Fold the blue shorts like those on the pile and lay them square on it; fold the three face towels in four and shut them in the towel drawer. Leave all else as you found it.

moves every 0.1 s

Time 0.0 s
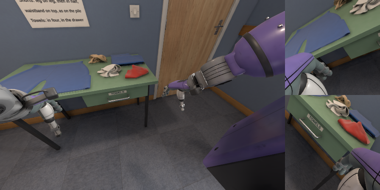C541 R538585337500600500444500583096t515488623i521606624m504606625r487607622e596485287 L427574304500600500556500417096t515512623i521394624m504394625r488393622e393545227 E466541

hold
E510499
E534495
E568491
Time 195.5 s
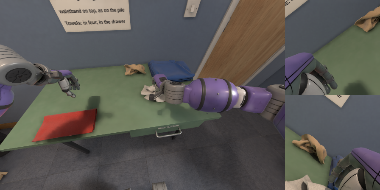C549 R521602356494591540487459590036t515522624i521573625m504572626r487573621e598557291 L424583329500600500514500401032t515477624i521430625m504429625r488429622e385558247 E491549

R501501497i500496500m500494500
R501501497t500504500i500496500m500494499r500496500
R500502497t500504500i500496500m500494500r500496500
R500502497t500504500i500496500m500494500r500496500
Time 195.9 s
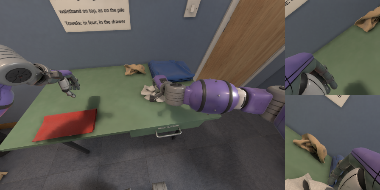C549 R521603354494591540487459590024t515527624i521568625m504564625r487568621e599557290 L424583329500600500514500401032t515477624i521430625m504429625r488429622e385558247 E491549

R500501497t500504500i500496500m500495500r500496500
R501501497t500504500i500496500m500494500r500496500
R500501497t500504500i500496500m500494500r500496500
R500501498t500504500i500495500m500495500r500496500
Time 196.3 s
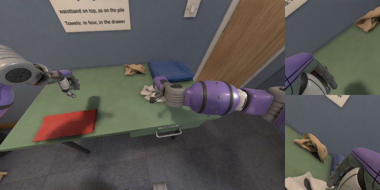C549 R521604353494591540487459590013t515532624i521563625m504557626r487563621e599558290 L424583329500600500514500401032t515477624i521430625m504429625r488429622e385558248 E491549

R500501498t500504500i500495500m500494500r500496500
R501501497t500504500i500495500m500494500r500496500
R501502497t500505500i500495500m500494500r500496500
R501502498t500505500i500495500m500494500r500496500e500497501
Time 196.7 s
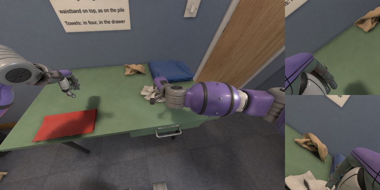C549 R521604352494591540487459590003t515536625i521557625m504551626r487558621e600558289 L424583329500600500514500401032t515477624i521430625m504429625r488429622e385558248 E491549

R500501498t500505500i500495500m500495500r500496500
Rt500506500i500495500m500496499r500495500
R500500500t500507500i500495500r500495500
Rt500509499i500494499r500495500
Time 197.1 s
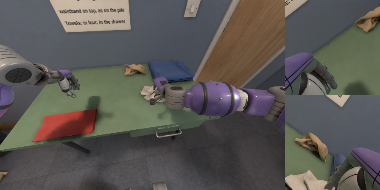C549 R521604352494591540487459590000t515538626i522554627m503549627r487552621e600557289 L424583329500600500514500401032t515477624i521430625m504429625r488429622e385558248 E491549

Rt500505498r500495500
Rt500512496i499493498m501495498r500495500
Rt501518493i498490496m501493496
Rt502523491i498488495m501492496
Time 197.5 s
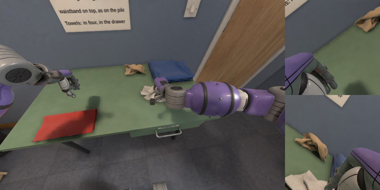C549 R521604352494591540487459590000t515539626i521552626m504549626r487547622e600557289 L424583329500600500514500401032t515477624i521430625m504429625r488429622e385558247 E491549

Rt502523491
hold
R500498500499500500500
R500493500498500499500
R500488501497500499500
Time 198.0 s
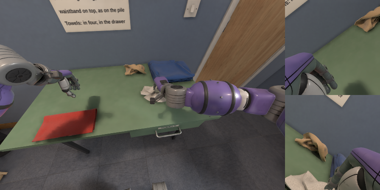C549 R521603352494592539487460591000t515539625i521552626m504548626r487547621e600556290 L424583329500600500514500401032t515477624i521430625m504429625r488429622e385558247 E491549

R499483502496500499500
R499480502496500500500
R499479501496500500500
R499480501496500499500
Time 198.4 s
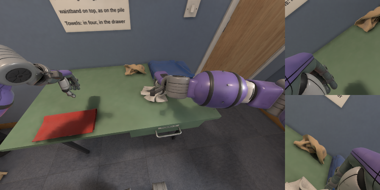C549 R521595352495594534487466593000t515539625i521552626m504548626r487547621e600552291 L424583329500600500514500401032t515477624i521430625m504429625r488429622e385558247 E491549

R499479501496500499500
R498479500496500499500
R498480500497500499500e499486505
R497480499497500500500
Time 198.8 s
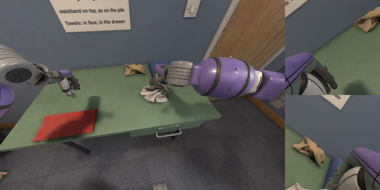C549 R520586352496596529486471595000t515539625i521552626m504548626r487547621e599547293 L424583329500600500514500401032t515477624i521430625m504429625r488429622e385558247 E491549

R497479499497500500500
R496479499497500499500
R496480498497500499500
R495481497
